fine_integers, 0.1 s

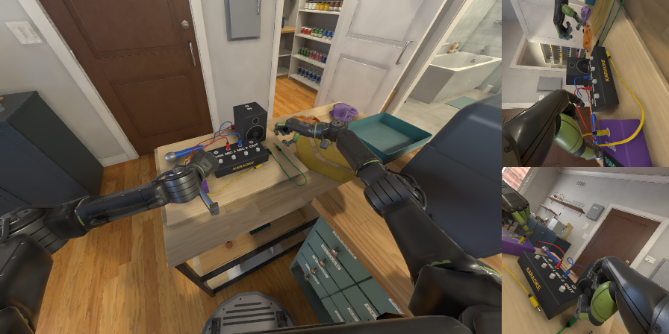R 676 -172 150, 26 58 -77, 41 65 64, 16, tips 17 25 106, 17 69 108, 6 43 74, -10 40 66, -21 39 60. L 528 132 140, 56 43 -71, -71 69 -14, 58, tips 15 3 124, 15 -97 126, 6 -43 74, -10 -40 66, -21 -39 60. Base. Camera 104 -7 576, 70 -6 -72, -8 -100 0
67606,-17186,15017,7434,27594,10203,1586,1727,2525,10641,1694,6894,10803,645,4328,7374,-977,4007,6584,-2146,3868,5978,52837,13186,14022,-9830,21534,2166,5830,1490,319,12424,1464,-9672,12552,644,-4349,7407,-996,-4005,6614,-2113,-3915,5952,0,0,0

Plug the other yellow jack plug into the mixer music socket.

67600,-17193,15016,7432,27591,10219,1589,1729,2518,10643,1695,6947,10838,646,4329,7384,-983,4007,6547,-2125,3863,5977,52826,11948,14504,-11658,21953,1871,5835,1512,335,12418,1459,-9667,12553,643,-4331,7422,-1001,-4003,6611,-2127,-3921,5939,10,-8,2
